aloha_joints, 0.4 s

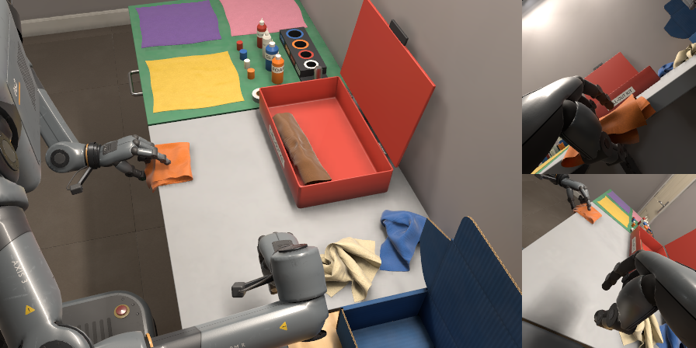R joints 12 61 -15 84 -76 77 96, 485 -298 108, 2 8 -100, 13 99 8, 20, tips 17 21 124, 26 71 125, 6 44 75, -13 41 66. L joints -15 56 -63 103 -106 -63 141, 328 148 0, 77 -15 -62, -61 11 -78, 39, tips 17 -9 124, 27 -84 125, 6 -44 75, -13 -40 66. Torso joints 691. Base. Camera 300 -844 971, 20 67 -72, 96 -28 1
[-0.262, 0.981, -1.094, 1.796, -1.842, -1.092, 2.456, 0.41, 0.017, -0.009, 0.124, 0.027, -0.084, 0.125, 0.006, -0.044, 0.075, -0.013, -0.040, 0.066, 0.203, 1.061, -0.264, 1.460, -1.331, 1.350, 1.672, 0.20, 0.017, 0.021, 0.124, 0.026, 0.071, 0.125, 0.006, 0.044, 0.075, -0.013, 0.041, 0.066, 0.691, 0.000, 0.000, 0.000]

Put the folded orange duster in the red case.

[-0.288, 1.028, -1.081, 1.885, -1.819, -1.086, 2.413, 0.41, 0.017, -0.008, 0.124, 0.027, -0.084, 0.125, 0.006, -0.044, 0.074, -0.013, -0.040, 0.066, 0.203, 1.061, -0.264, 1.460, -1.332, 1.350, 1.672, 0.21, 0.017, 0.022, 0.124, 0.026, 0.071, 0.125, 0.006, 0.043, 0.074, -0.013, 0.041, 0.067, 0.691, 0.000, 0.000, 0.000]
